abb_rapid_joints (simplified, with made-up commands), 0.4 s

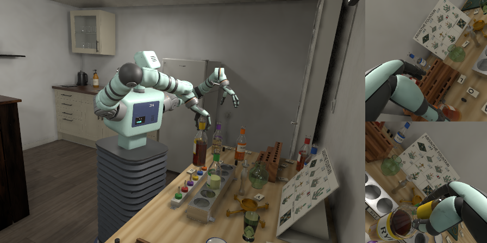R joints 126 42 -92 110 -122 77 -118, 447 42 1137, 4 -2 -100, 95 30 3, 21, tips 13 21 104, 17 55 105, 3 55 105. L joints -17 93 58 117 128 -105 59, 360 431 1198, 0 0 -100, -100 0 0, 81, tips 13 10 103, 18 -89 104, 3 -89 105. Torso joints 268. Base. Camera 1060 -855 1448, -61 75 -25, 76 65 6
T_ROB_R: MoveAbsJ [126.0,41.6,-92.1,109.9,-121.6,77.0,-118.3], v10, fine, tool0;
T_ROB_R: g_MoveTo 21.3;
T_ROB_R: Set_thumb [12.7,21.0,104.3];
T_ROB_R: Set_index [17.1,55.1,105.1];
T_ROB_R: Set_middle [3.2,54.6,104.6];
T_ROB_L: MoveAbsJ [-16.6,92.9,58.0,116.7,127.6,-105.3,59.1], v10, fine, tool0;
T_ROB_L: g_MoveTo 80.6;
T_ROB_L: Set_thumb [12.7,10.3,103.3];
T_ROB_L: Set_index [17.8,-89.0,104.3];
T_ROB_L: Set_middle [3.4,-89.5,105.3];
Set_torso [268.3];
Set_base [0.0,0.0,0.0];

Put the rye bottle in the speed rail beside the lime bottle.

T_ROB_R: MoveAbsJ [121.6,28.9,-93.2,93.1,-122.4,71.9,-122.3], v300, fine, tool0;
T_ROB_R: g_MoveTo 6.5;
T_ROB_R: Set_thumb [14.6,41.4,98.1];
T_ROB_R: Set_index [16.6,40.7,100.2];
T_ROB_R: Set_middle [3.7,47.6,101.8];
T_ROB_L: MoveAbsJ [-16.6,93.0,58.1,116.9,127.7,-105.3,59.3], v10, fine, tool0;
Set_base [0.0,0.1,0.0];
